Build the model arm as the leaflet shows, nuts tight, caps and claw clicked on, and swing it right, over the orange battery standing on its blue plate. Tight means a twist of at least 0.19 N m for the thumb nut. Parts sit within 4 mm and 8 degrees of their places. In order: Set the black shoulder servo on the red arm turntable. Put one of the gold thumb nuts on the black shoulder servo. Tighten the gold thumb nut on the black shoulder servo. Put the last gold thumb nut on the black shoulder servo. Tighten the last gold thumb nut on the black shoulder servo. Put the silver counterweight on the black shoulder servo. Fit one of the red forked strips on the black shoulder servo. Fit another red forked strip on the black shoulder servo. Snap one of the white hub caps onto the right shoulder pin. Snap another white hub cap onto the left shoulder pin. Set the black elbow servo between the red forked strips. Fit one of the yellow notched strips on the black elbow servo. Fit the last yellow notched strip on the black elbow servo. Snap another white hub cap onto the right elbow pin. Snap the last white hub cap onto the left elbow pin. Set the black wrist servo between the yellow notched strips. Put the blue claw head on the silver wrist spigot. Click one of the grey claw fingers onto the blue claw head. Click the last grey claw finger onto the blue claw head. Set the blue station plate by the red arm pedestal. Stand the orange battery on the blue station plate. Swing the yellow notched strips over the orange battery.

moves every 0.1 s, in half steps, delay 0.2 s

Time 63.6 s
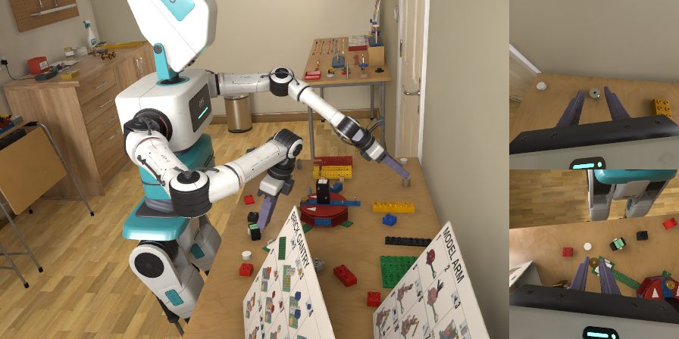C525 R493676533468594514542501591024e456617472 L612690619571571507510501400049e514610659

R612466557499522498500
R613472561499526498500
R614480566499530496500
R612492572499536496500
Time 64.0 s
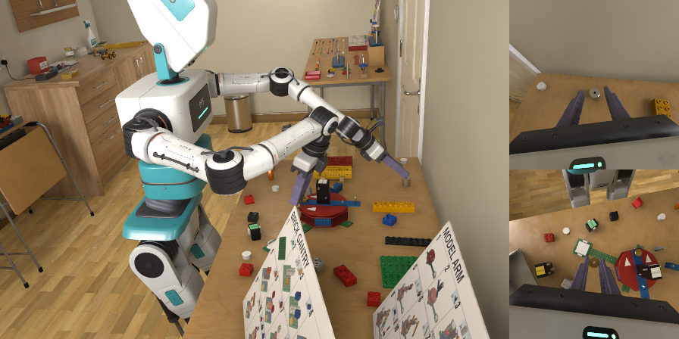C525 R517667545470594518554501584024e475613487 L612690619571571507510501400049e514610659

R606508576501542496500
R596528577501548496500
R582546575499552498500
R557566567499552498500
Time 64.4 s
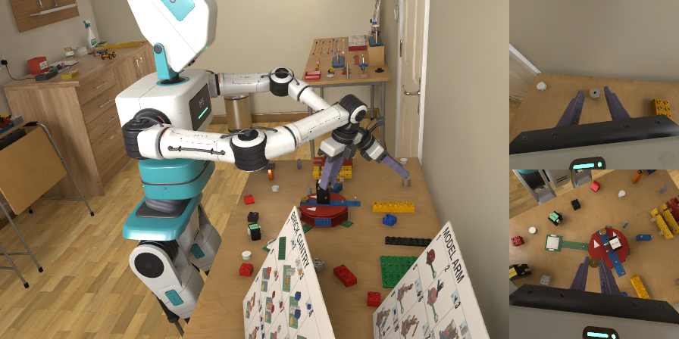C525 R541666562476594526576501565024e488610509 L612690619570571507510501400049e514610659

R534578554499548496500
R518572531501536496500
R507558512502522499500
R501534502501512498500
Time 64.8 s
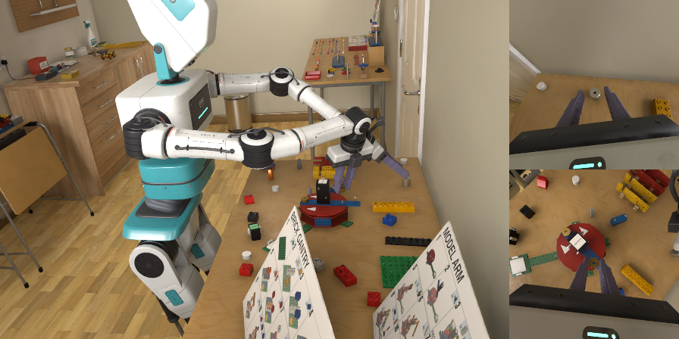C525 R551680575488594532594501534024e492615522 L612690619570571507510501400049e514610660

R500512500
hold
hold
hold
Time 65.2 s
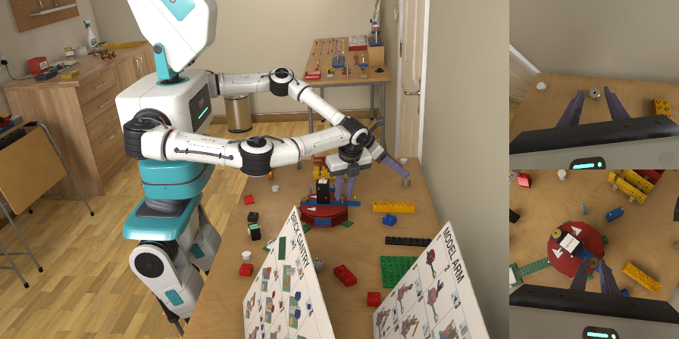C525 R552686576491594533596499527024e491620520 L612690619571571507510500400049e514610660

R498500499499500502500
hold
R500504500
R500508500
R500510500
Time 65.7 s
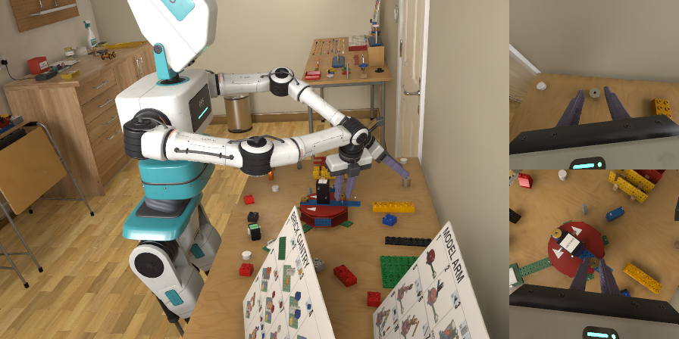C525 R552686576491594533596500527024e491620521 L612690619571571507510500400049e514610660

R500510500
R500510500
R500510500
hold
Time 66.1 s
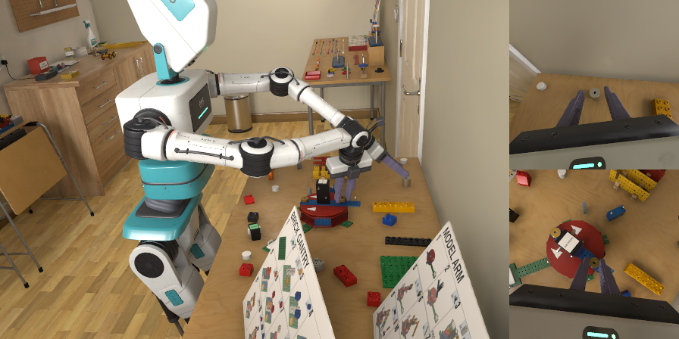C525 R552688576490594533596500527024e491621521 L612690619571571507510500400049e514610660

hold
hold
R500502500500500500511
R500500500
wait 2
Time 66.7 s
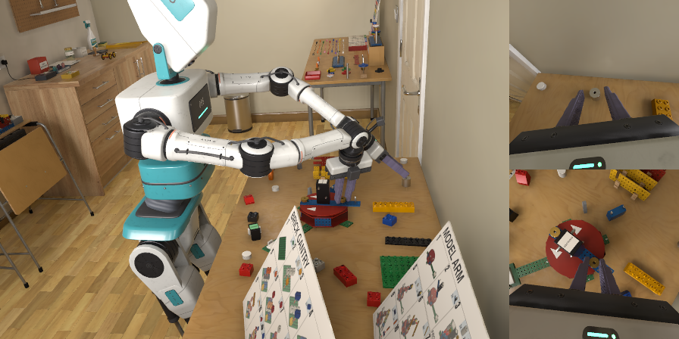C525 R552689576491594533596500527028e491621521 L612690619571571507510500400049e514610660

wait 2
R500484500 L503490518
R500470500500498500500 L505478537
R500474500496488499500 L508466557
R498490499492476498500 L510464564
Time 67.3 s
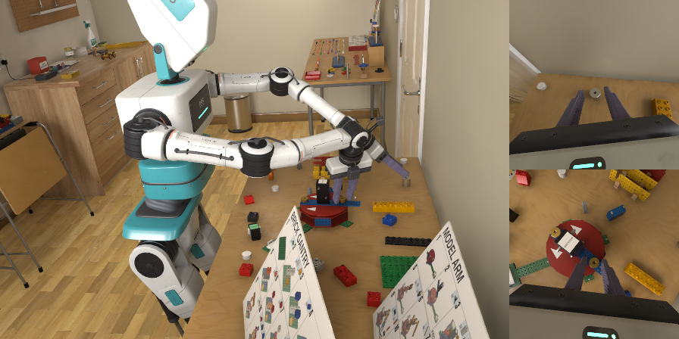C525 R552687576491594533596500527035e491620521 L612689620571571507510501400049e514610661

R498498499489466495500 L512468558
R496500499487458494503 L508476544
R499500498486452492500 L503484524
R501502498486448490500
